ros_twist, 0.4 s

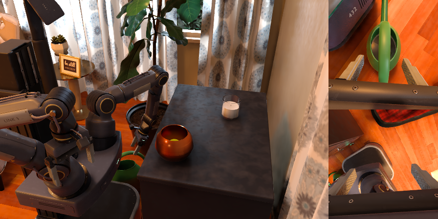R 220 -310 887, 0 0 -100, -42 -91 0, 110. L 101 454 316, -41 -27 -87, -50 87 -3, 76. Camera 633 -862 1494, -21 82 -54, 97 24 -1

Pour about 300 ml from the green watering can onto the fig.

right_twist: {linear: {x: 0.000, y: 0.000, z: 0.000}, angular: {x: 0.00, y: 0.00, z: 0.00}}
right_gripper: {position: 0.110}
left_twist: {linear: {x: -0.046, y: -0.030, z: -0.124}, angular: {x: 0.06, y: 0.04, z: 0.10}}
left_gripper: {position: 0.076}
